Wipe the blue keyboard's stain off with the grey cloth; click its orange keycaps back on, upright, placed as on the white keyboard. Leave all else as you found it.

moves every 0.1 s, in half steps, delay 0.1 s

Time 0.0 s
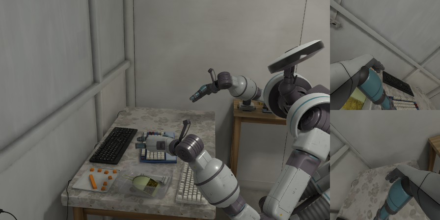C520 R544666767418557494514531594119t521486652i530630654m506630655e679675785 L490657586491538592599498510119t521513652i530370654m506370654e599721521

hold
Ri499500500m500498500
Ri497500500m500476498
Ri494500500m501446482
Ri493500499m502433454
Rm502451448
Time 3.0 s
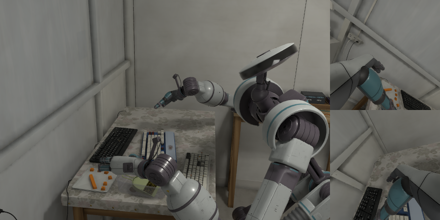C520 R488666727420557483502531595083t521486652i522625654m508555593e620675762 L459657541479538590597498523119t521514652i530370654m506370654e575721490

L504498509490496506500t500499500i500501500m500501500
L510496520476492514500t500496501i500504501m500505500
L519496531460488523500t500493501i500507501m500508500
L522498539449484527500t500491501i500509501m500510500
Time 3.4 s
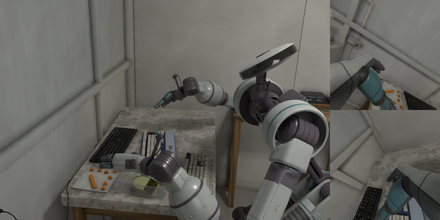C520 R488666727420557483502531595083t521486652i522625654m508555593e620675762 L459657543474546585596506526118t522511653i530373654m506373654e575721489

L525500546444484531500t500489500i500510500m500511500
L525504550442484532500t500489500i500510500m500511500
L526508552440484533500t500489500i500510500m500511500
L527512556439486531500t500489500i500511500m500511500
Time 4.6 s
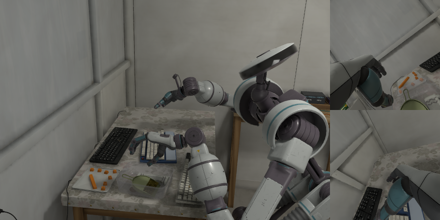C520 R488666727420557483502531595083t521486652i522625654m508555593e620675762 L477673579442581501580558486069t521487653i530398655m506397654e569720495

L517560552509524453500
L511546532512518465500
L505524513
L502510504
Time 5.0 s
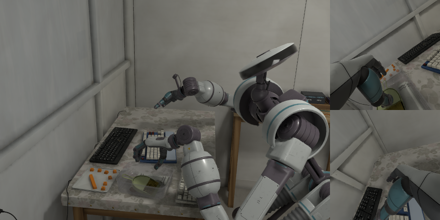C520 R488666727420557483502531595083t521486652i522625654m508555593e620675762 L482685590467594511590535475068t521487653i530398655m506397655e563720501

hold
L500500500502500499500
hold
Le491486484
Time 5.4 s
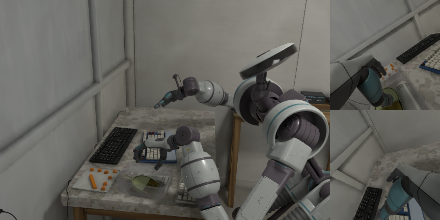C520 R488666727420557483502531595083t521486652i522625654m508555593e620675762 L482686590468594512591534475068t521486653i530398655m506397655e564720501

L498500501e482464456
Le474444437
Le475436433
Le476434434
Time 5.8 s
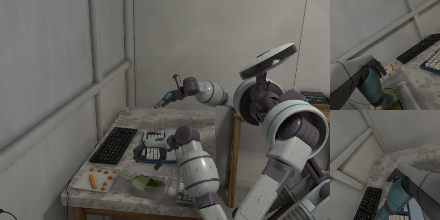C520 R488666727420557483502531595083t521486652i522625654m508555593e620675762 L482686590468594512591534476068t521486653i530398655m506397655e561714494

Le477432438
L502500499e477430443
Le478428446
Le480428450
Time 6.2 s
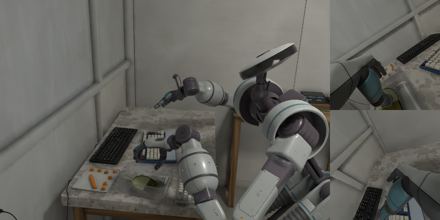C520 R488666727420557483502531595083t521486652i522625654m508555593e620675762 L482686590467594512591535476068t521486653i530398655m506397655e556701482

Le480426456
L500500500499502498500e480426461
Le481426463
L500500500e482426466
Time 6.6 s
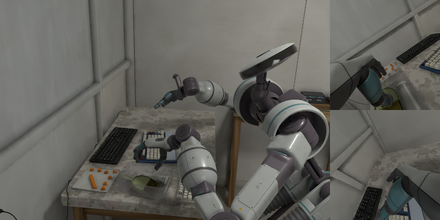C520 R488666727420557483502531595083t521486652i522625654m508555593e620675762 L482686590468594511591534475068t521486653i530398655m506397655e552686473

Le484426470
Le484424472
Le484424476
Le485424478
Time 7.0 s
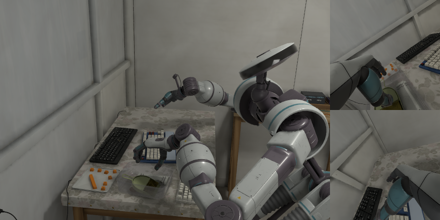C520 R488666727420557483502531595083t521486652i522625654m508555593e620675762 L482686590468594512590534475068t521486653i530398655m506397655e548671467

Le485424480
Le486426486
Le487428490
Le493448492
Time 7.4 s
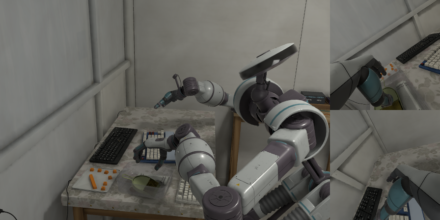C520 R488666727420557483502531595083t521486652i522625654m508555593e620675762 L482686590468594512590534475068t521486653i530398655m506397655e545657463

L500500500
hold
hold
hold
L504508516498498490500
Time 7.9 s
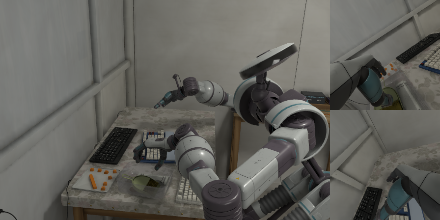C520 R488666727420557483502531595083t521486652i522625654m508555593e620675762 L482686590468594512591534475068t521486653i530398655m506397655e544650463

L508520531494498481500
L508544546491498471500e446496559
L507564549487498468500e444502568
L505578539487496468500e454514562
